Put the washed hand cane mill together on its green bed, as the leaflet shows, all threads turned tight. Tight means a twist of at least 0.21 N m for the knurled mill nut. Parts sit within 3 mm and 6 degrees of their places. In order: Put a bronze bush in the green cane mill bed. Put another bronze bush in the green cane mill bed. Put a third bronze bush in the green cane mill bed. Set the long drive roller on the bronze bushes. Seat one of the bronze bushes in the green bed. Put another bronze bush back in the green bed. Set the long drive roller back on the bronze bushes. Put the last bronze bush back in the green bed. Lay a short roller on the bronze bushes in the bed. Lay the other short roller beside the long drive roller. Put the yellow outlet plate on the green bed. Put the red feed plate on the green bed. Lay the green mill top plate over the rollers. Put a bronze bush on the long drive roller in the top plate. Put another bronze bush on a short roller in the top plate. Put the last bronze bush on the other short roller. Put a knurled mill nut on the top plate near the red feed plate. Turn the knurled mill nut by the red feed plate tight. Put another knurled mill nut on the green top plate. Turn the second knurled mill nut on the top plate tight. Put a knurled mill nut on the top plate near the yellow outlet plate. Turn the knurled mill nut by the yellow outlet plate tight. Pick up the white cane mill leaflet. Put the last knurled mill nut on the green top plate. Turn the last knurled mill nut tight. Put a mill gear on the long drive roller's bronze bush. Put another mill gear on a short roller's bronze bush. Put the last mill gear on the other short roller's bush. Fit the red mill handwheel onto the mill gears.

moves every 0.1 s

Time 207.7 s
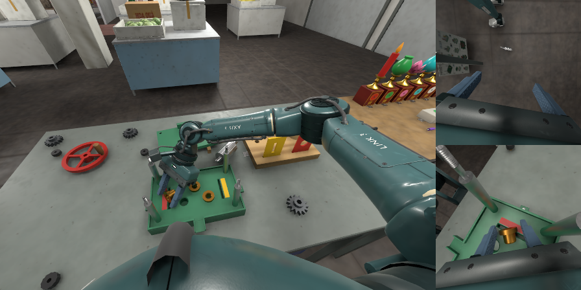C545 R462615308460579453424500565050e555553321 L336621171529596498495500400110e390543164 E488545

hold
hold
hold
hold
hold
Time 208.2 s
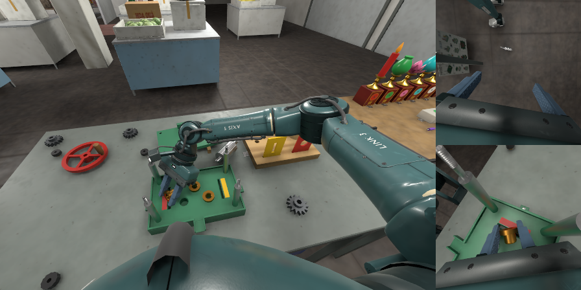C545 R462615308460579453424501565035e555553321 L336621171529596498495500400110e390543164 E488545

R501489501
R502476501
R506460502
R511448501
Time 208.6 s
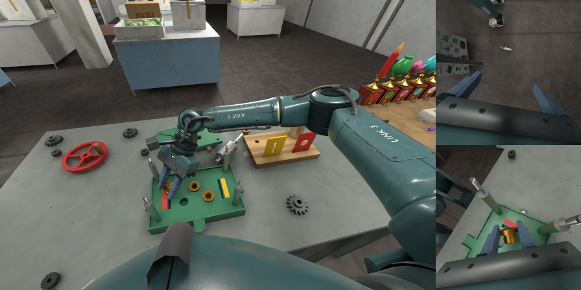C545 R464603309460579454424500565035e557548321 L336621171529596498495500400110e390543164 E488545

R514440502
R516438502500500500500
R522441504
R530446505
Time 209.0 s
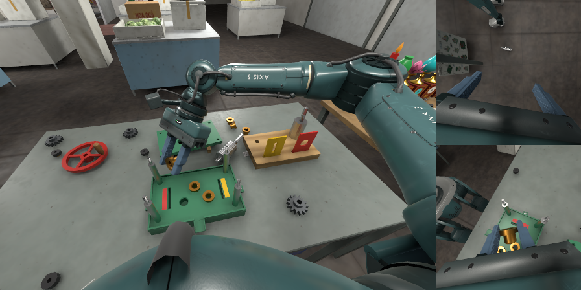C545 R472577310460579454425500566035e566534321 L336621171529596498495500400110e390543164 E488545

R543461507
R553476508
R560489509
R562497510
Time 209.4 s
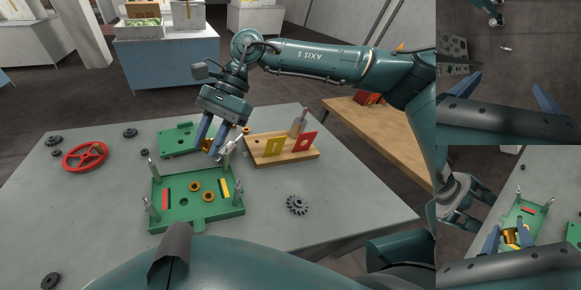C545 R496568314460579454425500566035e585530315 L336621171529596499495500400110e390543164 E488545

R564500510e549503474
R563501510e544502472
R563502510
R563504510
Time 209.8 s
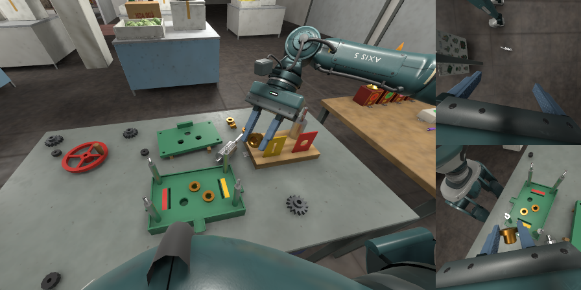C545 R523568318460579454425500566035e605532303 L336621171529596499495500400110e390543165 E488545

R562510510501499499500
R560517510
R556528509
R551538508
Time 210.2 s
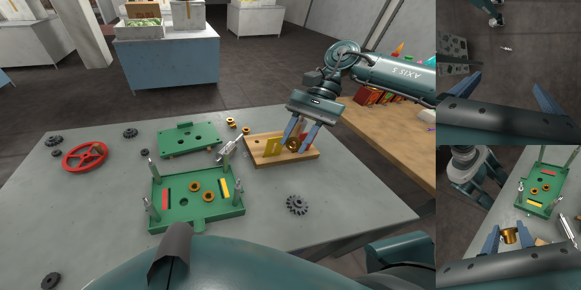C545 R548577322460580455424500565035e617536291 L336621171529596499495500400110e390543165 E488545

R546545508500500500500
R543548507
R541550506
R541550507
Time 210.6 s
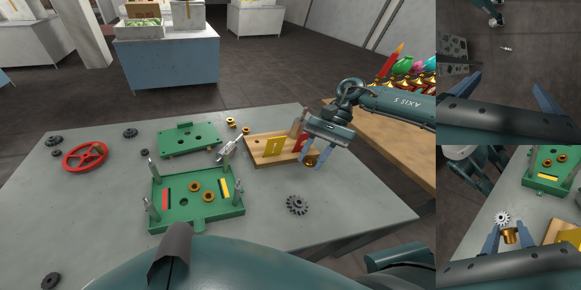C545 R567598325460580454424500565035e622541284 L336621171529596499495500400110e390543165 E488545

R541549507
R539547506e499507501
R534542505e497507504
R526533504e496506506
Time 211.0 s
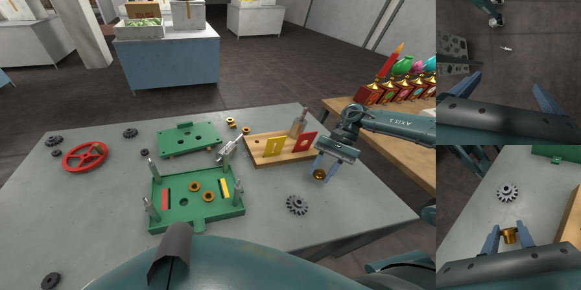C545 R583617327460580454424500565035e621545284 L336621171529596498495500400110e390543164 E488545

R515522502
R506513501
R502510501
R500508501
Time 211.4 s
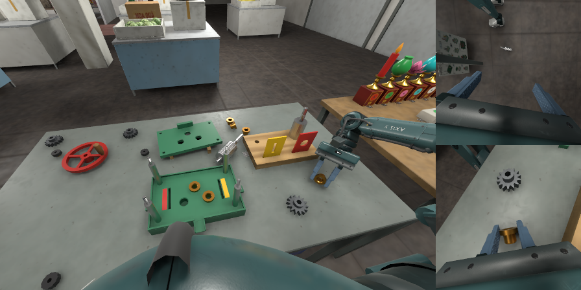C545 R586623328461580455424500565035e620547286 L336621171529596498495500400110e390543165 E488545

R499505500
R499501500500500500513
hold
R500500500
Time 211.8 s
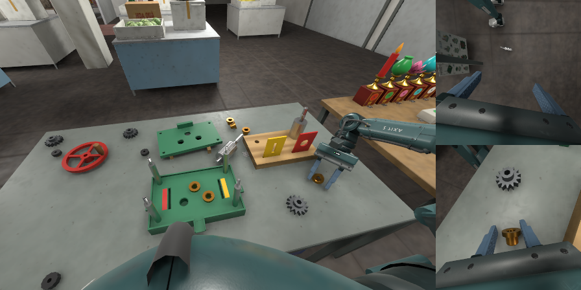C545 R585624328461580454424500565048e620547286 L336621171529596498495500400110e390543164 E488545

hold
hold
hold
R503490503
